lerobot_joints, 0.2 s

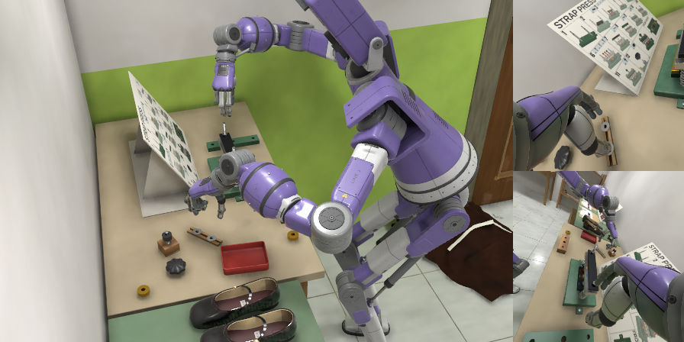R joints 105 58 -61 102 109 -77 -38, 487 -177 179, -1 2 -100, 17 99 1, 53, tips 15 13 124, 24 81 125, 7 81 126, -10 40 66. L joints 78 60 -47 115 58 -68 27, 528 219 83, 0 0 -100, -94 35 0, 53, tips 15 -13 124, 24 -80 125, 6 -81 125, -10 -41 66. Torso joints 369. Base. Camera 335 1490 1155, 4 -80 -59, -100 -2 -3
{"right_j1.pos": 104.7, "right_j2.pos": 58.4, "right_j3.pos": -61.1, "right_j4.pos": 102.1, "right_j5.pos": 108.9, "right_j6.pos": -77.2, "right_j7.pos": -38.3, "right_grip.pos": 56, "right_thumb_x.pos": 15.1, "right_thumb_y.pos": 12.7, "right_thumb_z.pos": 124.3, "right_index_x.pos": 23.7, "right_index_y.pos": 81.1, "right_index_z.pos": 125.3, "right_middle_x.pos": 6.5, "right_middle_y.pos": 81.1, "right_middle_z.pos": 125.5, "right_ring_x.pos": -10.0, "right_ring_y.pos": 40.1, "right_ring_z.pos": 66.4, "left_j1.pos": 77.9, "left_j2.pos": 60.3, "left_j3.pos": -47.0, "left_j4.pos": 115.3, "left_j5.pos": 57.9, "left_j6.pos": -68.2, "left_j7.pos": 26.7, "left_grip.pos": 55, "left_thumb_x.pos": 14.6, "left_thumb_y.pos": -12.7, "left_thumb_z.pos": 124.4, "left_index_x.pos": 23.7, "left_index_y.pos": -80.4, "left_index_z.pos": 125.5, "left_middle_x.pos": 6.3, "left_middle_y.pos": -80.5, "left_middle_z.pos": 125.3, "left_ring_x.pos": -9.9, "left_ring_y.pos": -40.5, "left_ring_z.pos": 65.5, "t1.pos": 368.5, "forward.pos": 0.0, "left.pos": 0.0, "turn_left.pos": 0.0}

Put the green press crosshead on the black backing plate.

{"right_j1.pos": 105.5, "right_j2.pos": 58.2, "right_j3.pos": -63.8, "right_j4.pos": 97.2, "right_j5.pos": 113.0, "right_j6.pos": -81.0, "right_j7.pos": -51.5, "right_grip.pos": 55, "right_thumb_x.pos": 15.4, "right_thumb_y.pos": 12.9, "right_thumb_z.pos": 124.1, "right_index_x.pos": 23.7, "right_index_y.pos": 81.1, "right_index_z.pos": 125.2, "right_middle_x.pos": 6.5, "right_middle_y.pos": 81.1, "right_middle_z.pos": 125.5, "right_ring_x.pos": -10.0, "right_ring_y.pos": 40.2, "right_ring_z.pos": 66.6, "left_j1.pos": 78.3, "left_j2.pos": 60.4, "left_j3.pos": -46.8, "left_j4.pos": 115.5, "left_j5.pos": 58.1, "left_j6.pos": -68.7, "left_j7.pos": 26.8, "left_grip.pos": 55, "left_thumb_x.pos": 14.7, "left_thumb_y.pos": -12.7, "left_thumb_z.pos": 124.4, "left_index_x.pos": 23.7, "left_index_y.pos": -80.6, "left_index_z.pos": 125.5, "left_middle_x.pos": 6.3, "left_middle_y.pos": -80.6, "left_middle_z.pos": 125.3, "left_ring_x.pos": -10.0, "left_ring_y.pos": -40.5, "left_ring_z.pos": 65.7, "t1.pos": 365.6, "forward.pos": 0.0, "left.pos": 0.0, "turn_left.pos": 0.0}
